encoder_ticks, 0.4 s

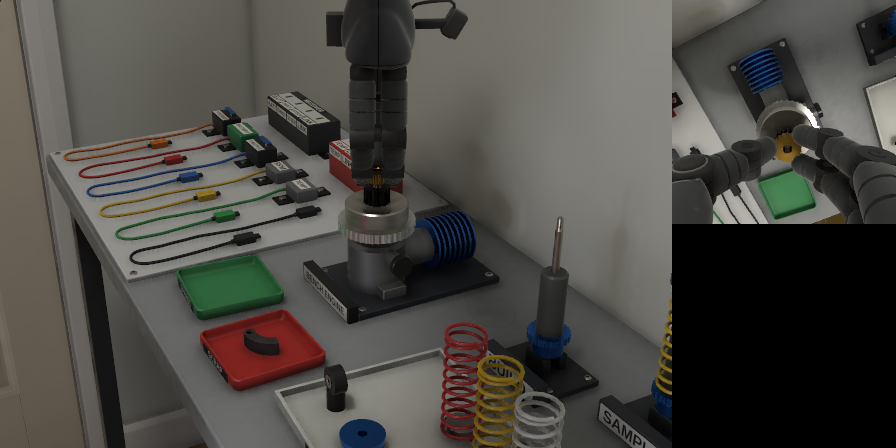R joints 139 -7 -111 100 -53 42 -59, 572 284 148, 1 0 -100, -15 -99 0, 14, tips 0 -18 176, 15 17 178, -15 19 177. Torso joints 453. Camera 421 -615 529, 11 89 -45, 99 -12 -1
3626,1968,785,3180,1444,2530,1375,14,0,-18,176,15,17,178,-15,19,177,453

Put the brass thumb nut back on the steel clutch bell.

3564,1982,853,3166,1329,2492,1883,0,0,-9,172,15,10,175,-15,11,175,453
